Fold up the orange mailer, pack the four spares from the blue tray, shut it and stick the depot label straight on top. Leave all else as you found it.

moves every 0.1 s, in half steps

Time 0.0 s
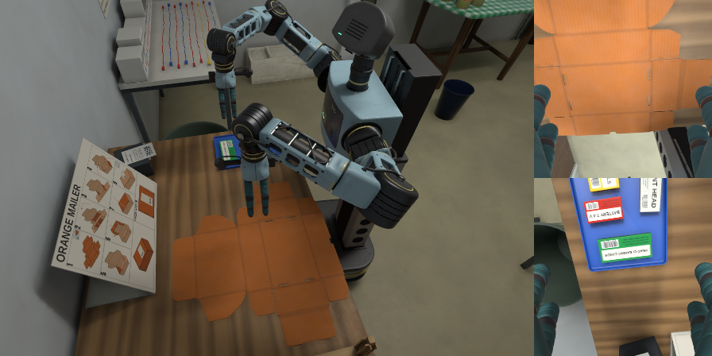C549 R466660480500600500511500401112t519434631i519566631m481566631r481434631e506614545 L492653376500600500489500599112t519566631i519434631m481434631r481566631e558618344

R503500501 L503498501
R503496501 L503496501
R503488501e499488498 L503486501e498486501
R503474501e499476498 L503474501e498474501
R503458501e499460498 L503458501e498458501
R503444501e499450498 L503444503e497448503
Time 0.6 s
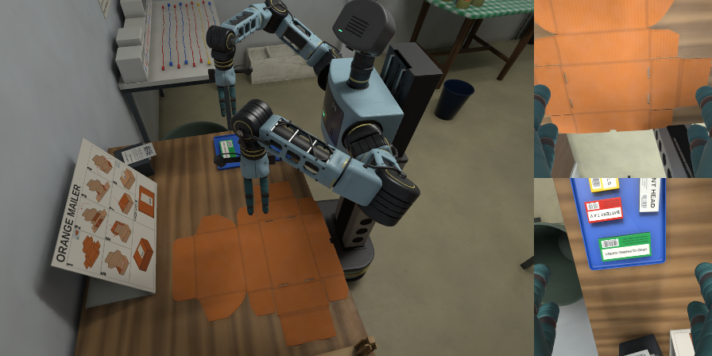C549 R466657480500600500511500401112t519434631i519566631m481566631r481434631e506611545 L492649376500600500489500599112t519566631i519434631m481434631r481566631e558615344

R503434501e499444498 L501434504e497440503
R501432502e499442498 L501432502e497438503
R501436504e499442498 L501436502e497440503
R501440504e499444498 L503440501e498442501
R503442503e499444498 L503442501e498442501
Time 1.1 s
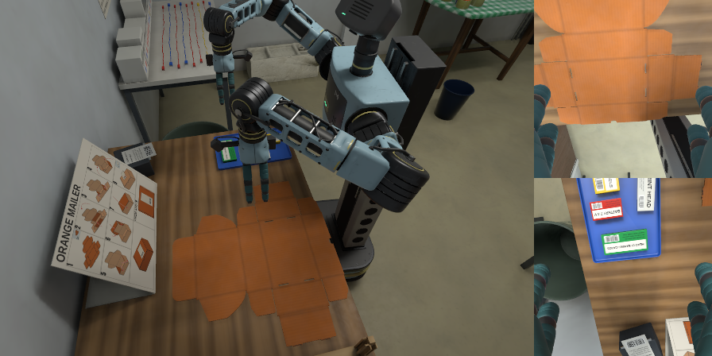C549 R466644480500600500511500401112t519434631i519566631m481566631r481434631e506599545 L492637376500600500489500599112t519566631i519434631m481434631r481566631e558603344

R503444501e499444498 L503444501e498442501
R503444501e499444498 L503444501e498442501
R503444501e499444498 L503442501e498442501
R503442501e499444498 L503442501e498442501
R503442501e497444499 L503442503e498442501
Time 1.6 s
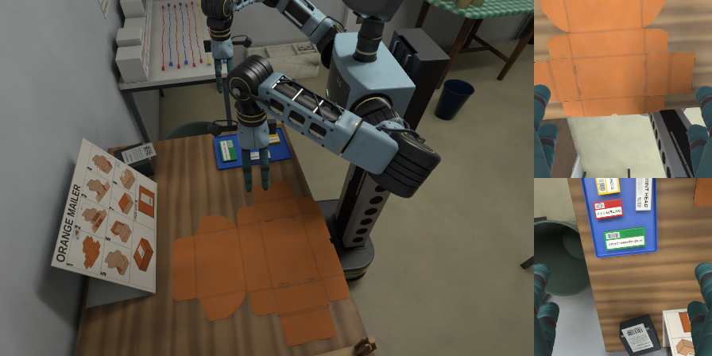C549 R466633480500600500511500401112t519434631i519566631m481566631r481434631e506588545 L492626376500600500489500599112t519566631i519434631m481434631r481566631e558592344

R503442501e497444499 L503440503e498442501
R501442504e497444499 L503440503e498442501
R501442504e499444498 L503442501e498442501
R501444504e499444498 L503444501e498444501
R503446501e497446499 L503448501e498444501
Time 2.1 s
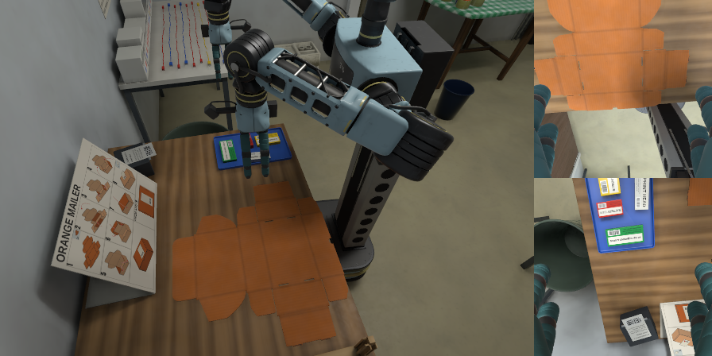C549 R466622480500600500511500401112t519434631i519566631m481566631r481434631e506577545 L492615376500600500489500599112t519566631i519434631m481434631r481566631e558581344

R503454501e498448501 L503454501e497446499
R503466501e496458501 L503466501e497458499
hold
hold
hold
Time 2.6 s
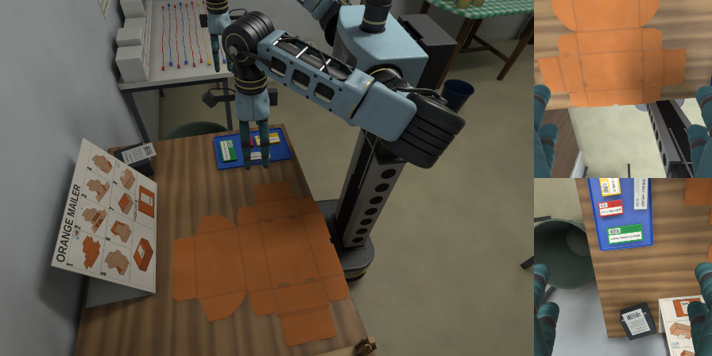C549 R466616480500600500511500401112t519434631i519566631m481566631r481434631e506570545 L492609376500600500489500599112t519566631i519434631m481434631r481566631e558573343

hold
hold
L503496503 B499503500
B496510502
B493520503
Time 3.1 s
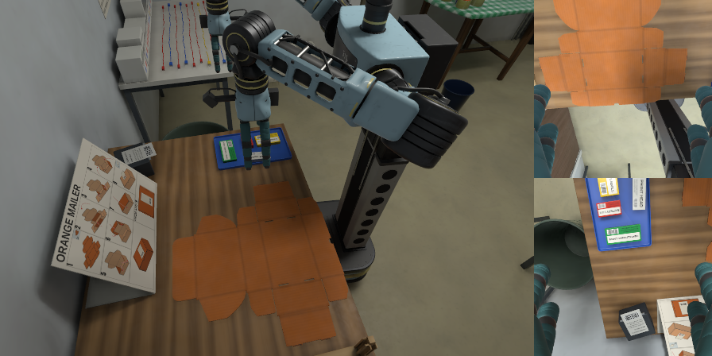C549 R466616478500600500511500401112t519434631i519566631m481566631r481434631e506570543 L493608374500600500489500599112t519566631i519434631m481434631r481566631e559573342

B489531505
B486540506
B483547507
B481553508
B479557509
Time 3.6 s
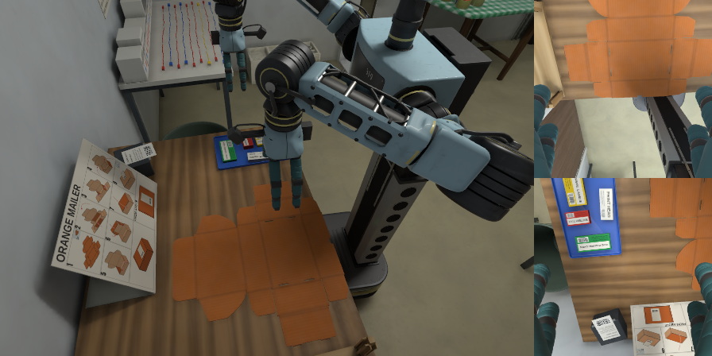C549 R478616451500600500514500401112t519434631i519566631m481566631r481434631e515570520 L507608348500600500486500599112t519566631i519434631m481434631r481566631e573573320

B478559509
B478559509
B479557509
B481554509
B483549508
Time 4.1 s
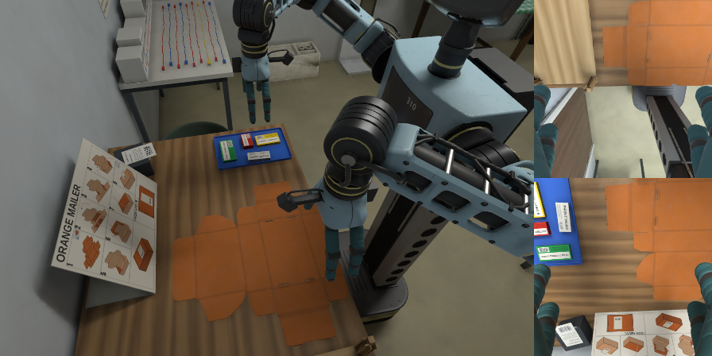C549 R494616417500600500517500402112t519434631i519566631m481566631r481434631e528570488 L526608315500600500483500599112t519566631i519434631m481434631r481566631e593573290

B485542507
B488534505
B491524504
B495514502
hold
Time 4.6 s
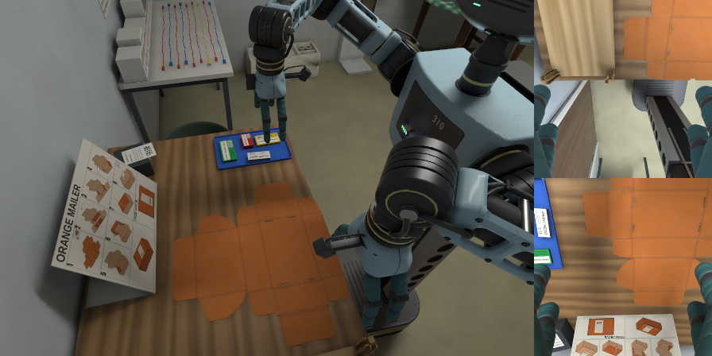C549 R501616403500600500519500402112t519434631i519566631m481566631r481434631e535570472 L535608301500600500481499598112t519566631i519434631m481434631r481566631e603573275

L498498507
hold
hold
hold
hold
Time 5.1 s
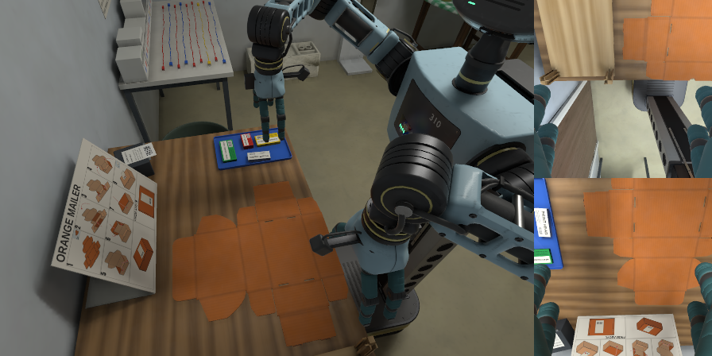C549 R500616404500600500519500402112t519434631i519566631m481566631r481434631e535570471 L534608302500600500481500598112t519566631i519434631m481434631r481566631e603573275

hold
hold
hold
hold
hold
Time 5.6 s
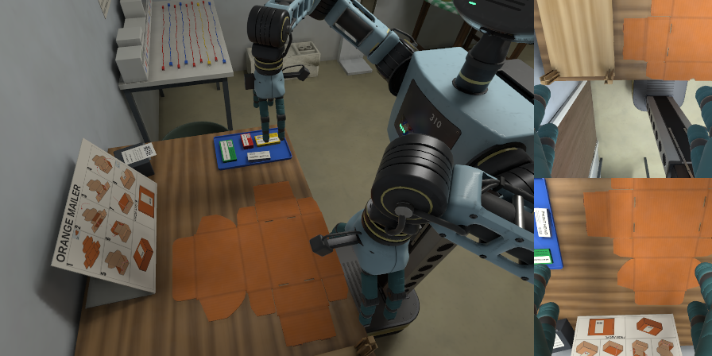C549 R500616404500600500519500402112t519434631i519566631m481566631r481434631e535570471 L534608302500600500481500598112t519566631i519434631m481434631r481566631e603573275

hold
hold
hold
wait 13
R503500501
R505502496497496497500
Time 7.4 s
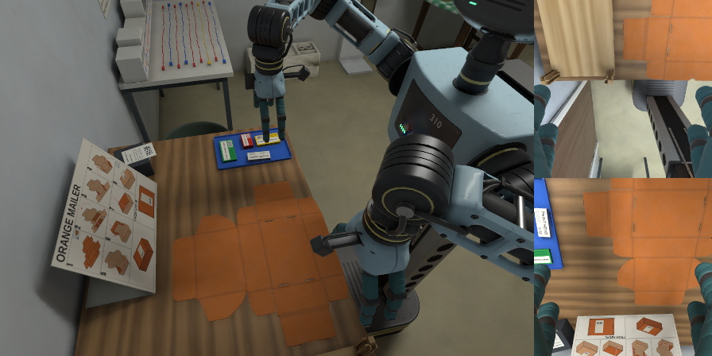C549 R500616403500600500519500402112t519434631i519566631m481566631r481434631e535570471 L534608302500600500481500598112t519566631i519434631m481434631r481566631e603573275

R512508485489488493500
R520518470481476487500e492516501
R529526454468464481500e488522502
R538528439456452475500e484530503
R545528421440444472500e479542507
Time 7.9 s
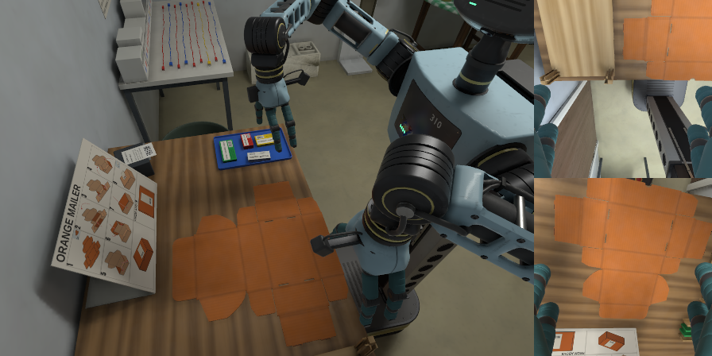C549 R505620395513598484538480409112t519434631i519566631m481566631r481434631e534573472 L534608302500600500481500598112t519566631i519434631m481434631r481566631e603573275

R552522409425438472500e478552510
R552510398410438476500e477560512
R546494392394442481500e477568514
R533478390380452490500e478578516
R511464395373468498500e480586517
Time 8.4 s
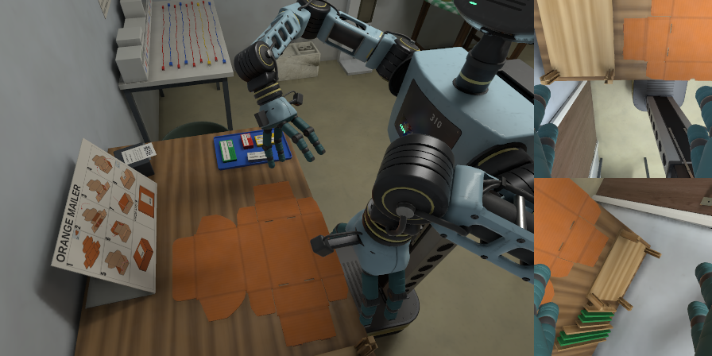C549 R515620373542569440559430461112t519434631i519566631m481566631r481434631e529584473 L534608302500600500481500598112t519566631i519434631m481434631r481566631e603573275

R481454407368490509500e487590523
R445454425372516515500e492594526
R408466446384540524500e499596528
R375492472403564531500e505598528
R350530500429582532500e510598528
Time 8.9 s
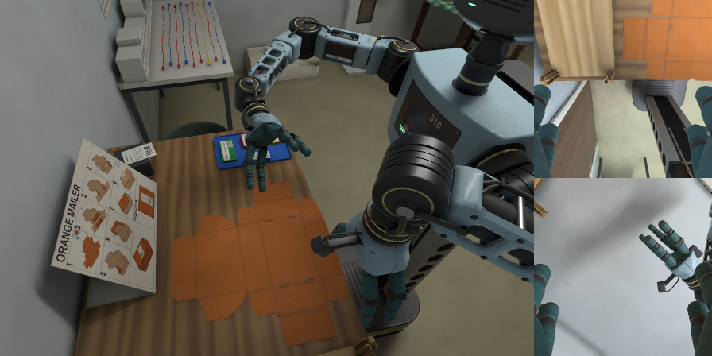C549 R501612359524509403569428511112t519434631i519566631m481566631r481434631e527601477 L534608302500600500481500598112t519566631i519434631m481434631r481566631e603574275

R336574528458596533500e517598530
R340622552489598529500e523596530
R360662566519592525500e525590525
R391692577542580518500e529584522
R428714581561564511500e530578520
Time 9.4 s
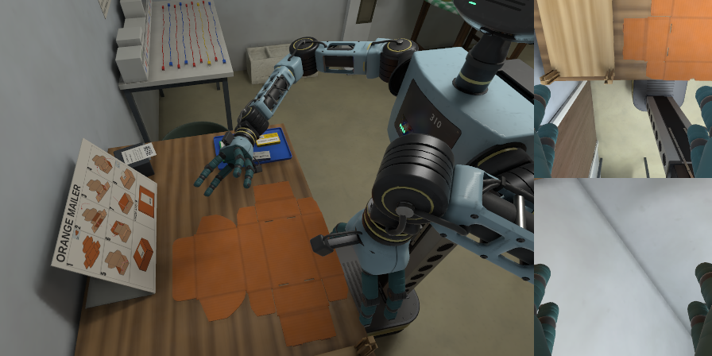C549 R471637368465506407576444468112t519434631i519566631m481566631r481434631e531618482 L534608302500600500481500598112t519566631i519434631m481434631r481566631e603573275

R465726585572544501500e531572517
R491710598574534481500e533556523
R509680615568530456500e534534531
R527646624557532437500e531516536
R540614624547530432500e529504537
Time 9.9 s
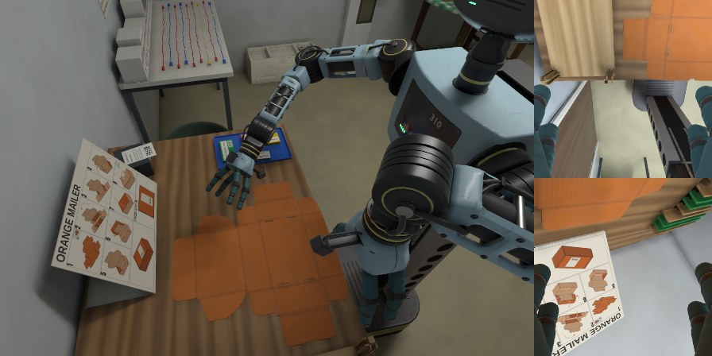C549 R469675389452552430553454429112t519434631i519566631m481566631r481434631e538628488 L534608302500600500481500598112t519566631i519434631m481434631r481566631e603573275

R550588612539526434500e526500533
R555566595533520442500e522498528
R555548576526514451500e516496522
R544532557520508464500e511496515
R532520538513506475500
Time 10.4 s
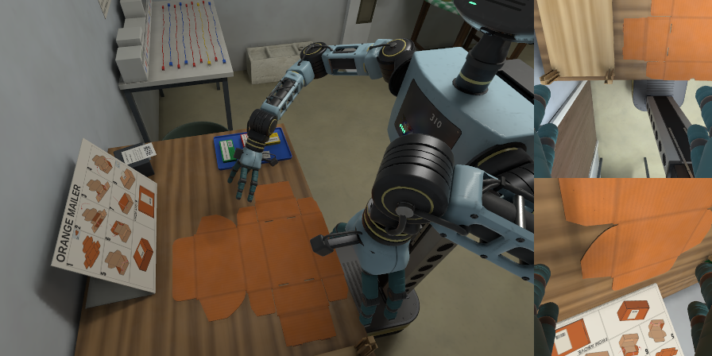C549 R478687405466577447530455416112t519434631i519566631m481566631r481434631e542628494 L534608302500600500481500598112t519566631i519434631m481434631r481566631e603573275

hold
hold
R504500505501500497500
hold
R503498501
hold
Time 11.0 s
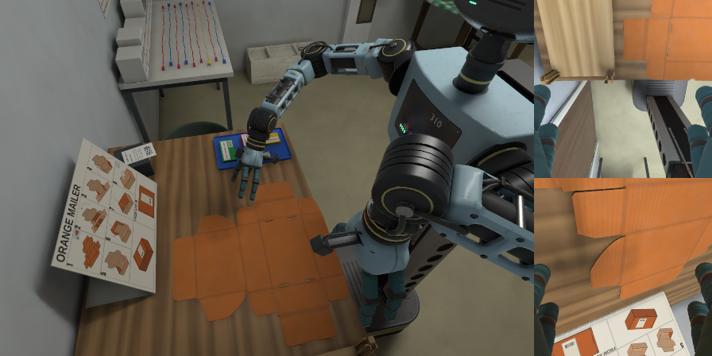C549 R480688407470581449526456414112t519434631i519566631m481566631r481434631e542627495 L534608302500600500481500598112t519566631i519434631m481434631r481566631e603573275

hold
hold
hold
R504498501
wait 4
Rt500512500i500488500m500488500r500512500 L494514502503516501500t500488500i500512500m500512500r500488500e488516496
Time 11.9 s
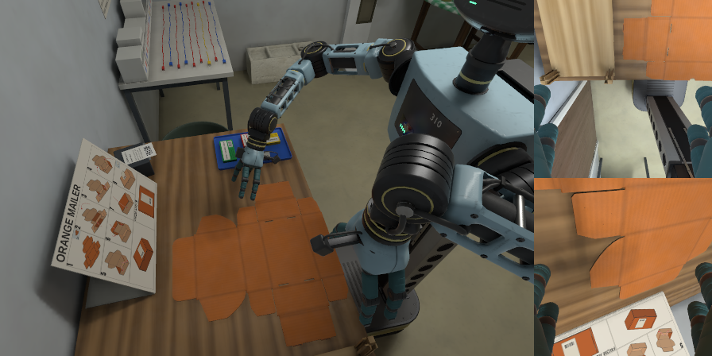C549 R480688407470581449526456414112t519434631i519566631m481566631r481434631e543627495 L534608302500600500481500598112t519566631i519434631m481434631r481566631e603573275

L484530501504532501500e482524491
Rt500511500i500489500m500489500r500511500 L475542502507544502500t500489500i500511500m500511500r500489500
Rt500511499i500490499m500490499r500510499 L471548501508550504500t500489499i500510499m500510499r500489499
Rt500511498i500489500m500489500r500511500 L472548503508552504500t500489498i500511500m500511500r500489500
Rt500511492i500489495m500489495r500511495 L472548505508552506500t500489492i500511495m500511495r500489495
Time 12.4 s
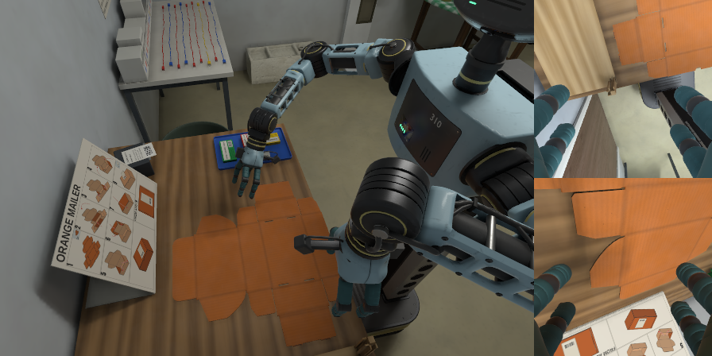C549 R480688407470581449526456414079t519453631i519549631m481549631r481451631e543627495 L530616302500600504508496600080t519547631i519451631m481451631r481549631e600578273

Rt500515484i500488488m500488488r500512488 L473548507506552506500t500484484i500512488m500512488r500488487
Rt500515483i500483482m500483482r500517482 L473548507506552506500t500485483i500517482m500517482r500483482
Rt500512487i500486484m500486484r500514484 L473548509506550506500t500488488i500514485m500514485r500486485
Rt500506494i500490488m500490488r500511488 L473548509506550506500t500495494i500511488m500511488r500489489
Rt500503497i500496495m500496495r500504495 L473548509507550508500t500497497i500504495m500504495r500496495e482508502
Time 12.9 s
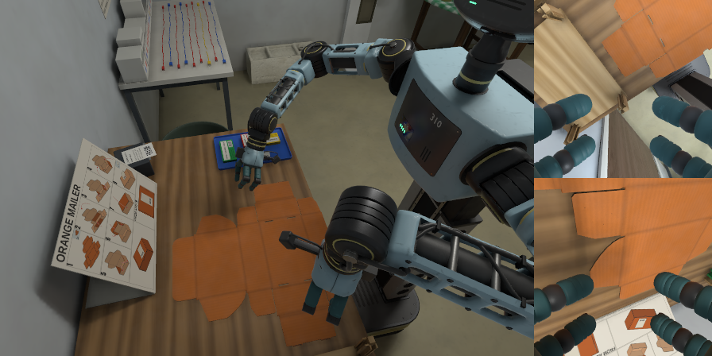C549 R480688407470581449526456414039t519473611i519528613m481528613r481472613e543627495 L524626304499600509542492590039t519527612i519472613m481472613r481528613e596581273

Rt500502498i500498497m500498497r500502497 L473546509507552508500t500498498i500502497m500502497r500498497
Rt500502499i500498499m500498499r500502499 L474546511508552510500t500499499i500502499m500502499r500499499
Rt500505498i500493497m500493497r500507497 L476546510508552510500t500495498i500508497m500508497r500493497
Rt500502499i500498499m500498499r500502499 L476546510508552510500t500498499i500503499m500503499r500497499
Rt500499501i500501500m500501500r500499500 L476546510506550511500t500496498i500506497m500506497r500493497
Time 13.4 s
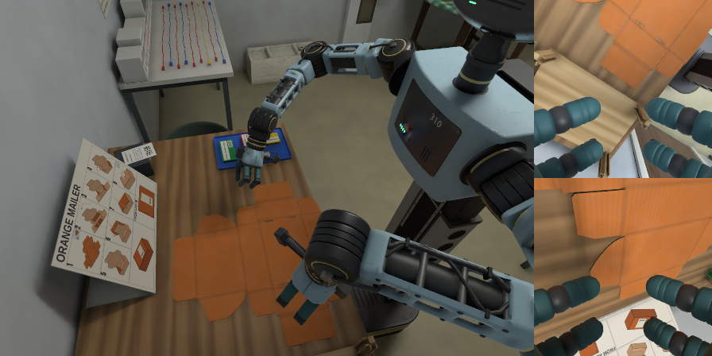C549 R480688407470581449526456414029t519478609i519523609m481523609r481477609e543627495 L518635306497599515572492569028t519523609i519478609m481478609r481522609e592583273

Rt500497501 L477546512506550511500t500502500i500497500m500497500r500503500
Ri500502500m500502500 L477546514506550511500t500503501
L477546514506550513500t500503501r500504501
L477546514506550513500e477514506
L479544513506550513500e477510508
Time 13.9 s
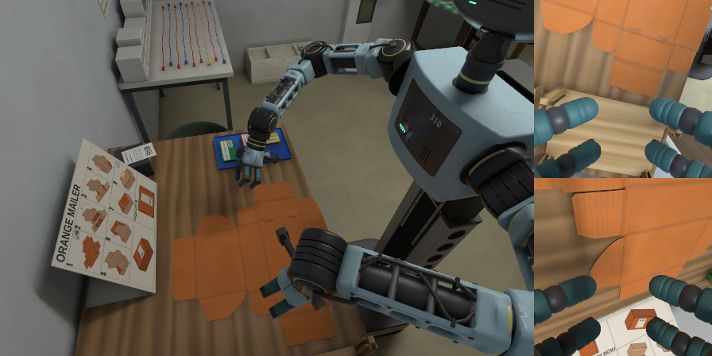C549 R480688407470581449526456414034t519475610i519525609m481525609r481475610e543627495 L513644308496598520591495541033t519525609i519476609m481476609r481525609e588586274

L479544513506552513500
L482544515505550515500
L482544515505550515500
L482542515505550515500
L484542514505550515500
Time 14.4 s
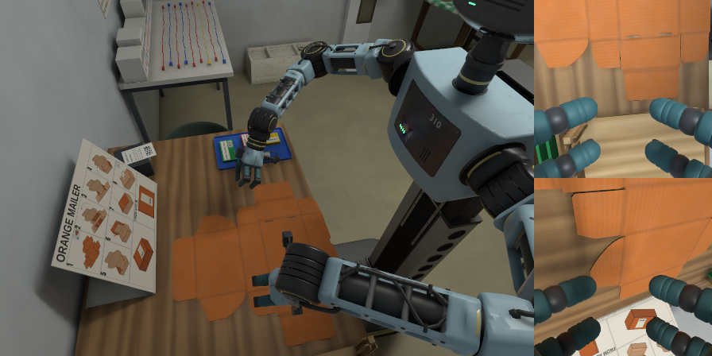C549 R480688407470581449526456414034t519475610i519525609m481525609r481475610e543627495 L509653311496597525600503507033t519525609i519475609m481475609r481525609e584590275

L484542514506550517500
L485544513506550517500
L486544515506550517500
L486544515506548517500
L488542515504548518500e481520506
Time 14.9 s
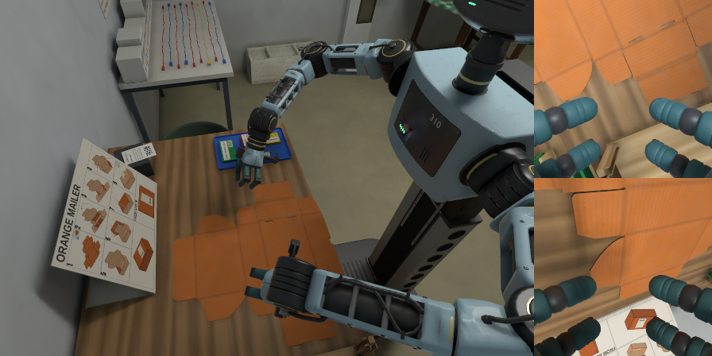C549 R480688407470581449526456414034t519475610i519525609m481525609r481475610e543627495 L505662314495595530595514473033t519525609i519475609m481475609r481525609e580594275

L489542512504548520500e481520506
L489542512504548520500e482518508
L489542512504548520500
L489542512504548520500
L489542510505548521500
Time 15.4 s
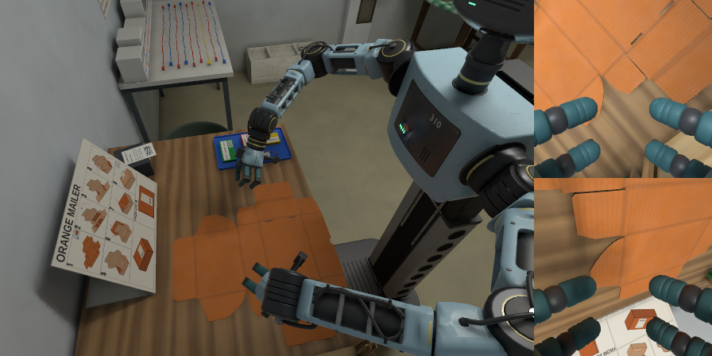C549 R480688407470581449526456414034t519475610i519525609m481525609r481475610e543627495 L502670316494594535579526444033t519525609i519475609m481475609r481525609e577598277

L491544511505548521500
L492544509503548522500
L494544508503548522500
L492542509503548522500
L494544508503546522500
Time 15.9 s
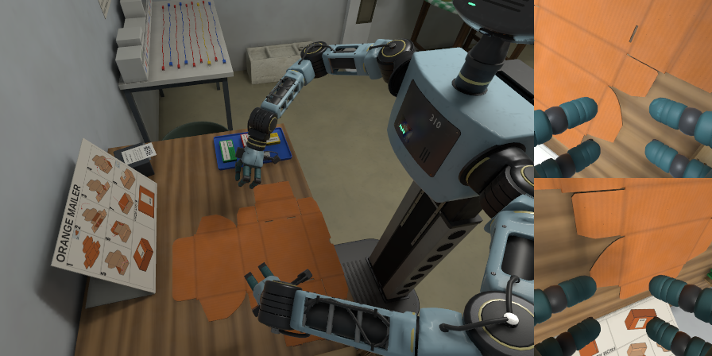C549 R480688407470581449526456414034t519475610i519525609m481525609r481475610e543627495 L500678318493592539555536425033t519525609i519475609m481475609r481525609e575605278

L494544506504546524500
L494544506504546524500e487528511
L494542506504544524500e487528511
L497530505502532518500e489516510
Le493514504
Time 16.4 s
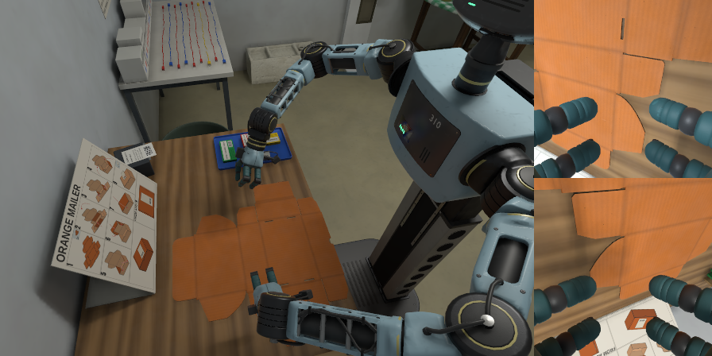C549 R480688407470581449526456414034t519475610i519525609m481525609r481475610e543627495 L498688319492589544521545413033t519525609i519475609m481475609r481525609e573610279

hold
hold
hold
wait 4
L504498501
hold
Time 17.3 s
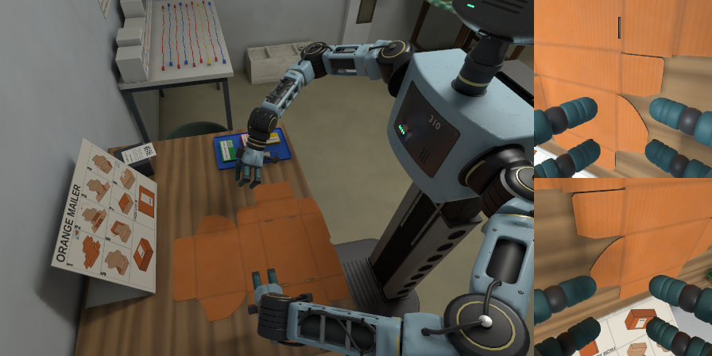C549 R480688407470581449526456414034t519475610i519525609m481525609r481475610e543628495 L498689319491589544517545413033t519525609i519475609m481475609r481525609e573611279

hold
hold
R502524499504496486500 L502542506
R501550497507494470500 L499588509
R501572496509490457500 L498628513
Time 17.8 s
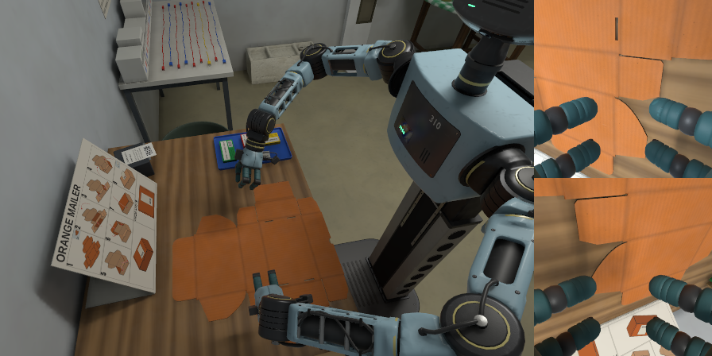C549 R481691407476583450525456414034t519475610i519525609m481525609r481475610e541629493 L499693320491589545517545413033t519525609i519475609m481475609r481525609e572613280

R502582493509488453500 L498638513500502500500e465574548
R506594492509488453500 L500618513e470564544
R508602491509490457500 L503590509e477550537
R508594493506492468500 L503568508
R508578493 L502554506
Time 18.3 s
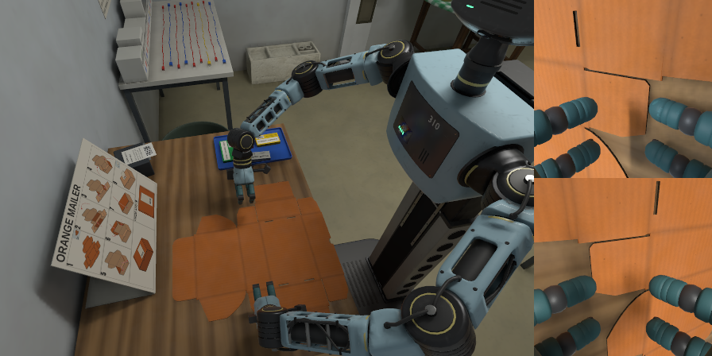C549 R481710406506589455518454413034t519475610i519525609m481525609r481475610e535636477 L498715322492589545516546413033t519525609i519475609m481475609r481525609e567625288

R507562496 L502536506
R505552496
R504536499
Lt500501501
hold
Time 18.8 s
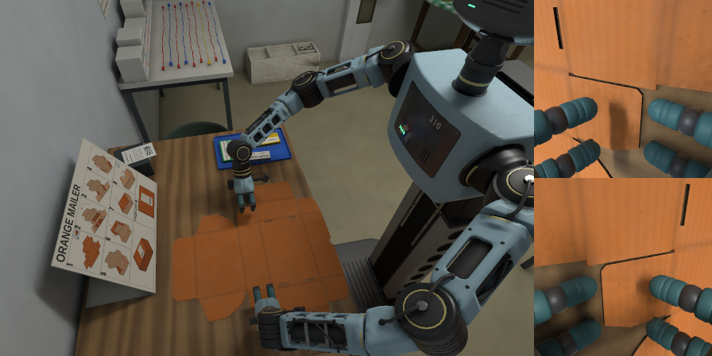C549 R482719405509589455517455413033t519475609i519525609m481525609r481476609e535640471 L498719322492589544516545412032t519524608i519475609m481475609r481524608e566628290

Lt500502502r500502502
hold
Lr500503502
R501504497t500498502
R504502486r500498502 L501504515t500503502r500503502
R506498475498502501500r500497502 L498500526t500503503r500504503
R508486474t500498502 L497488528
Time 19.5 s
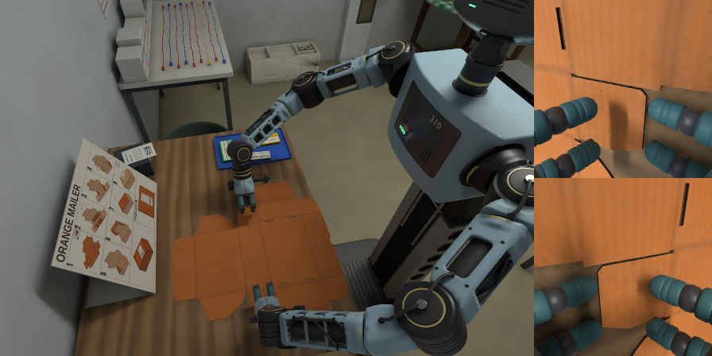C549 R482719404509589456517455412033t519476609i519525609m481525609r481476609e534641470 L498719323492589544516545412033t519525609i519475609m481475609r481524609e565628290

R506474481t500498502r500497502 L499474522
R506462485 L499464517
R507456483i500499500m500499500r500501500 L500458519i500501500m500501500r500500501
R508456478t500504498i500495498m500495498r500506497 L499456523t500495498i500505498m500505498r500493497
R510458473t500505497r500507496 L499458528t500495497r500493496
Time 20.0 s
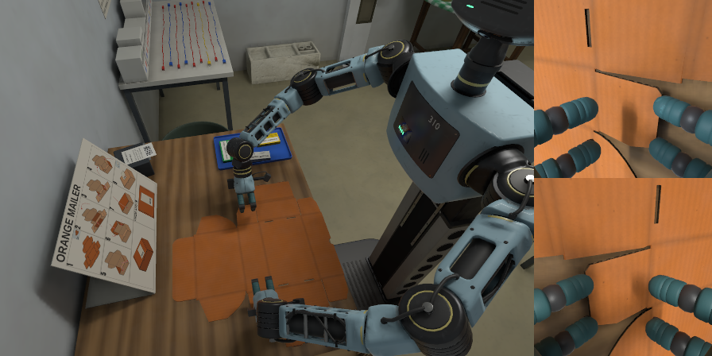C549 R483713402508590456516456412035t519473611i519524609m481524609r481473611e534638473 L497713325492590544516544412035t519528612i519476609m481476609r481528612e566624288

R509464470e489484493 L498464532
R509472470r500505498 L498474530
R503492495497500499500t500502500 L503492508
R499512523t500503500r500504499 L508512478t500497499r500495498e504506499
R496536539 L509536465t500497499i500501500m500501500r500495498e503520503
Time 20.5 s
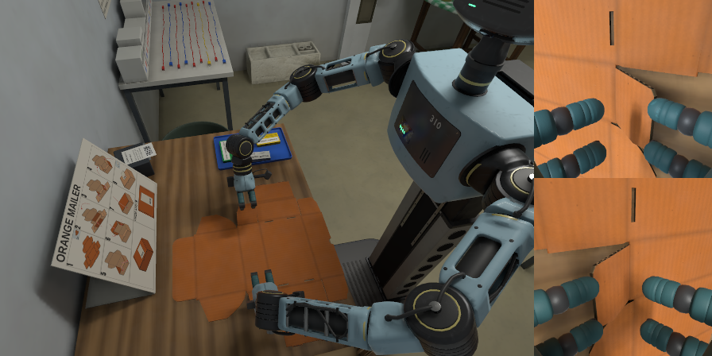C549 R483709400508589456516455412027t519477608i519520607m481520607r481478608e533636473 L497709327492589544516545412027t519523609i519480607m481480607r481523608e566621287

R496550539t500501500i500501501m500501501r500501500 L509550463r500497499
R500552525t500497501i500505502m500505502r500496502 L509554476t500503501i500495502m500495502r500504502
R503548508 L504548494
R505532484 L499532517
R508514466 L496512537
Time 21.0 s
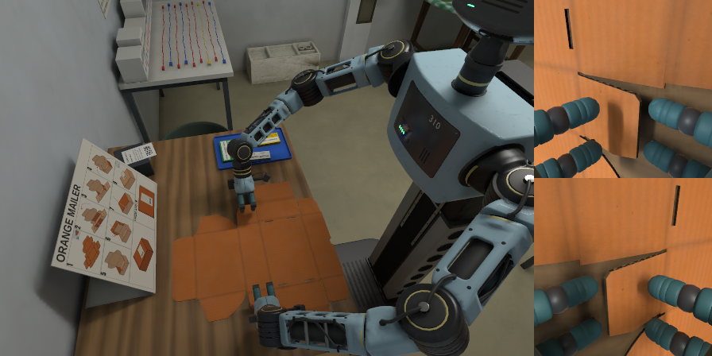C549 R483718404509589455516454412033t519476609i519525609m481525609r481476609e535640472 L497718323492589545516546413032t519525609i519476609m481476609r481524609e566627290

R511484450 L494484551
R513460445 L494462557
R514444441 L491444562e482464504
R514440436 L491438566
R516454427498500501500 L489452573502500499500
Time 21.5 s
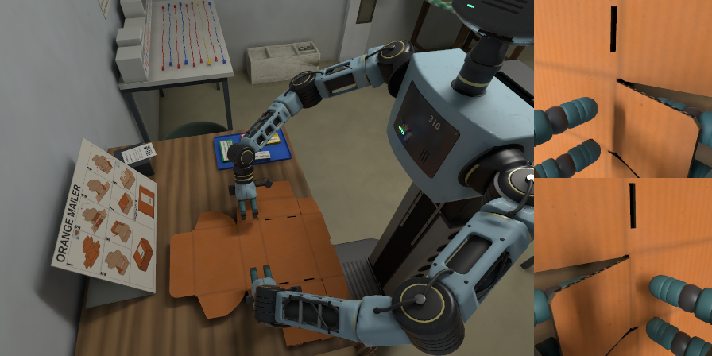C549 R484712393508589455516455412034t519475609i519525609m481525609r481475610e533638468 L495712334491589544516545412033t519525609i519475609m481475609r481525610e563623290

R516474423496500499500e485494456 L489474580504500501500
R517504425489500497500 L489504575511500503500
R514528436482500498500 L493528566518500502500
R514540447477500495500 L495542554522500503500
R507548470480500496500r500501499 L498548532520500504500t500499500
